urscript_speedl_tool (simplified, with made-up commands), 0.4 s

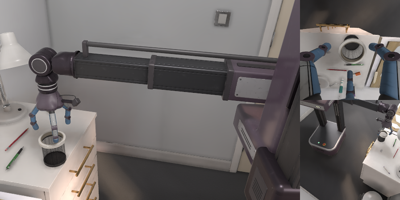R -301 599 823, 0 100 0, -60 0 -80, 105, tips 0 -61 147, 52 30 147, -53 31 147. Camera 735, 3 50 87, 100 -5 0

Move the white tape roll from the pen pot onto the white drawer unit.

speedl(in_tool([0.000, 0.000, 0.001, 0.00, 0.00, 0.00]), a=5)
rq_move(65)
set_thumb([0.000, 0.000, 0.000])
set_index([0.000, 0.000, 0.000])
set_middle([0.000, 0.000, 0.000])
